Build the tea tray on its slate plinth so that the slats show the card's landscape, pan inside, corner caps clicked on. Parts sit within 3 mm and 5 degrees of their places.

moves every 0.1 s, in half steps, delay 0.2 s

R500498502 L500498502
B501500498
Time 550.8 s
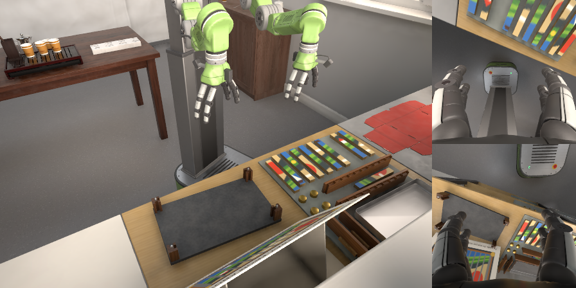C537 R497613446500600500565500576126t518426647i518574647m482574647r482426647e479577516 L575626496500600500435500424126t518574647i518426647m482426647r482574647e552579568

B502500492
B505500484
B507499476
L500500502 B510499468
B512499460
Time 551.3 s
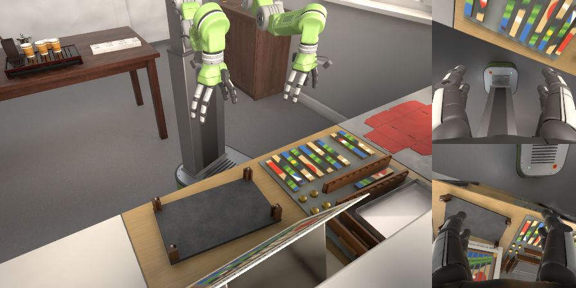C537 R494613446500600500568500574126t518426647i518574647m482574647r482426647e478577516 L574626493500600500433500426126t518574647i518426647m482426647r482574647e552579566

R498500502 B514498453
B516498446
B517498440
B519498435
B521497430
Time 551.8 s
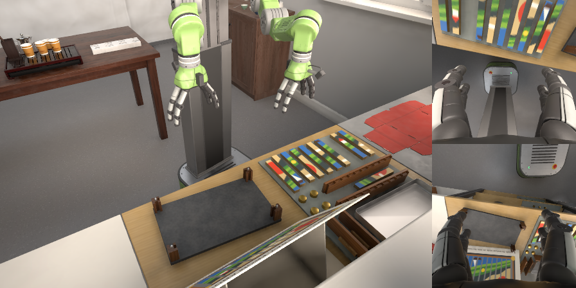C537 R476613442500600500579500561126t518426647i518574647m482574647r482426647e473577514 L563626475500600500421500439126t518574647i518426647m482426647r482574647e554579552

B522497426
B523496422
B524496419
B524497417
B524497416
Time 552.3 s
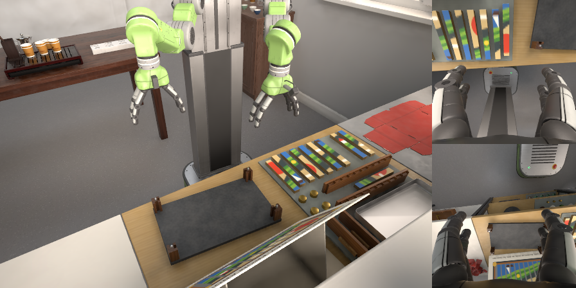C537 R451613442500600500592500540126t518426647i518574647m482574647r482426647e465577513 L543626453500600500409500460126t518574647i518426647m482426647r482574647e552579528

B525496416
B525496417
B524497418
B523497420
B523496422
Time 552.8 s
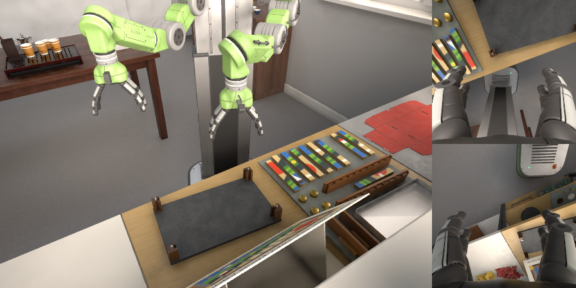C537 R416613453500600500600500507126t518426647i518574647m482574647r482426647e454577514 L507626432500600500400500493126t518574647i518426647m482426647r482574647e542579501

L501498504 B522497426
B520497430
B519498436
B517498441
B515498448
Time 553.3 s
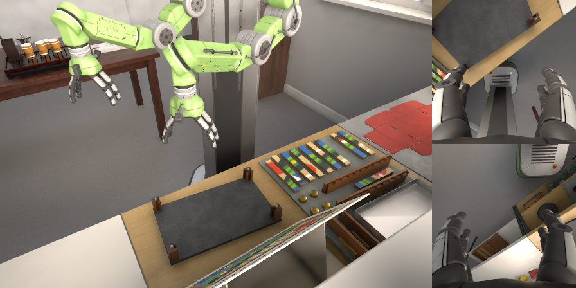C537 R392613469500600500598500479126t518426647i518574647m482574647r482426647e446577518 L473626424500600500402500521126t518574647i518426647m482426647r482574647e526579481

B513498454
B512499461
R502498502 B510499469
B507499477
B504500485
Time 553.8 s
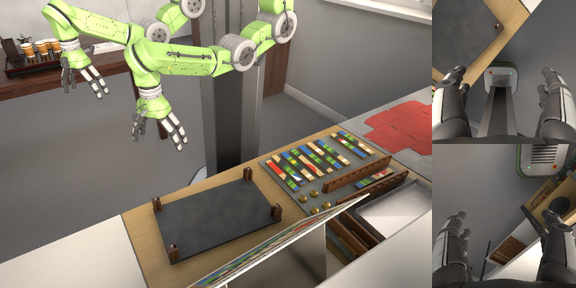C537 R379613483500600500593500462126t518426647i518574647m482574647r482426647e441577522 L451626425500600500407500538126t518574647i518426647m482426647r482574647e513579470

B502500493
hold
hold
hold
hold
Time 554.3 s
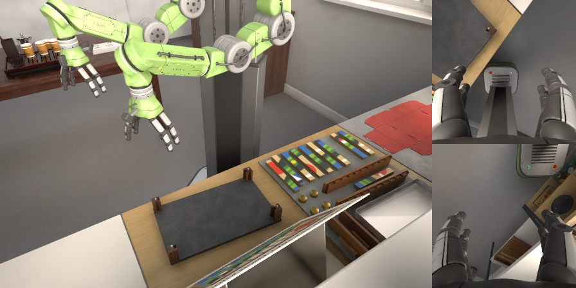C537 R377613486500600500591500459126t518426647i518574647m482574647r482426647e439577523 L447626425500600500409500541126t518574647i518426647m482426647r482574647e509579468

hold
R502506502e500508500 L502506502e500508500
R502520502e500522500 L502520502e500522500
R502532502e500534500 L502532502e500534500
R502532502e500534500 L502532502e500534498
